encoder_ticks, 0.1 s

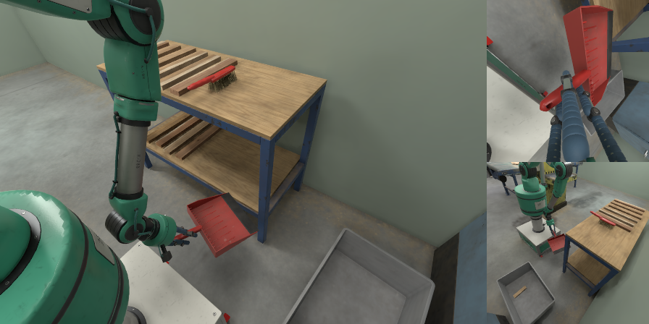R joints -7 42 66 103 11 -59 -100, 373 -3 461, 46 -10 -88, 88 20 44, 32. Torso joints 59. Camera 178 -434 1274, 56 43 -71, 59 -81 -3
1963,2530,2800,3217,2170,1381,906,32,59

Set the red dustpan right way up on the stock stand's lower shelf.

1886,2528,2789,3204,2181,1383,872,0,59
